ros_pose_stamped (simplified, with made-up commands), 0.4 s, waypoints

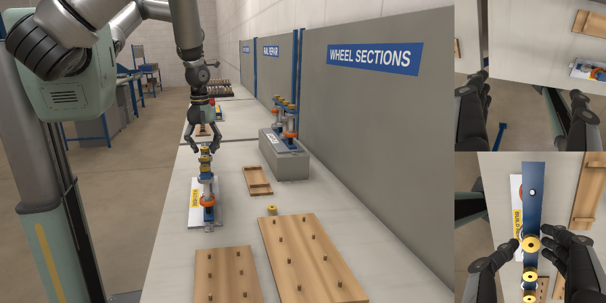R 398 -20 176, 1 0 -100, 100 0 1, 36, tips 0 -27 145, 23 26 147, 0 26 147, -23 26 147. L 425 331 301, 1 0 -100, 0 -100 0, 126, tips 0 76 145, 23 -74 147, 0 -74 147, -23 -74 147. Base. Camera 332 -915 488, 15 93 -35, 98 -17 -5
right_pose: {position: {x: 0.3977, y: -0.0202, z: 0.1755}, orientation: {x: 0.707, y: 0.707, z: 0.003, w: 0.004}}
right_gripper: {position: 0.0360}
right_thumb: {thumb_x: 0.0000, thumb_y: -0.0275, thumb_z: 0.1452}
right_index: {index_x: 0.0230, index_y: 0.0258, index_z: 0.1467}
right_middle: {middle_x: 0.0000, middle_y: 0.0262, middle_z: 0.1468}
right_ring: {ring_x: -0.0230, ring_y: 0.0257, ring_z: 0.1467}
left_pose: {position: {x: 0.4246, y: 0.3312, z: 0.3013}, orientation: {x: -1.000, y: 0.000, z: -0.003, w: 0.001}}
left_gripper: {position: 0.1261}
left_thumb: {thumb_x: 0.0000, thumb_y: 0.0757, thumb_z: 0.1449}
left_index: {index_x: 0.0230, index_y: -0.0740, index_z: 0.1466}
left_middle: {middle_x: 0.0000, middle_y: -0.0740, middle_z: 0.1466}
left_ring: {ring_x: -0.0230, ring_y: -0.0740, ring_z: 0.1466}
base: {forward: 0.0000, left: 0.0000, turn_left: 0.000}

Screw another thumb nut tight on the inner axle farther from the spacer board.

right_pose: {position: {x: 0.3973, y: -0.0202, z: 0.1755}, orientation: {x: 0.713, y: 0.701, z: 0.002, w: 0.003}}
right_gripper: {position: 0.0273}
right_thumb: {thumb_x: 0.0000, thumb_y: -0.0215, thumb_z: 0.1452}
right_index: {index_x: 0.0230, index_y: 0.0208, index_z: 0.1467}
right_middle: {middle_x: 0.0000, middle_y: 0.0202, middle_z: 0.1468}
right_ring: {ring_x: -0.0230, ring_y: 0.0207, ring_z: 0.1467}
left_pose: {position: {x: 0.4249, y: 0.3311, z: 0.3012}, orientation: {x: -1.000, y: 0.000, z: -0.002, w: 0.001}}
base: {forward: 0.0000, left: 0.0001, turn_left: 0.000}
